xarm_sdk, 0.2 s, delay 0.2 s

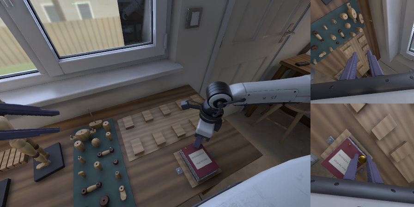R 334 -303 69, 0 0 -100, 66 -75 0, 24. L 417 125 320, 45 -46 -77, 80 -18 57, 30. Base. Camera 146 -31 569, 66 -27 -70, -38 -92 0
right.set_servo_cartesian([333.8, -303.3, 69.2, 179.9, 0.0, 41.2])
right.set_gripper_position(159)
left.set_servo_cartesian([416.6, 124.7, 320.0, 143.3, 16.7, 65.5])
left.set_gripper_position(197)
base.move(0.0, 0.0, 0.0)

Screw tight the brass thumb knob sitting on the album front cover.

right.set_servo_cartesian([333.0, -302.9, 69.1, 179.9, -0.1, -13.8])
right.set_gripper_position(93)
left.set_servo_cartesian([416.4, 124.7, 320.0, 143.3, 16.7, 65.5])
base.move(0.1, 0.0, 0.0)
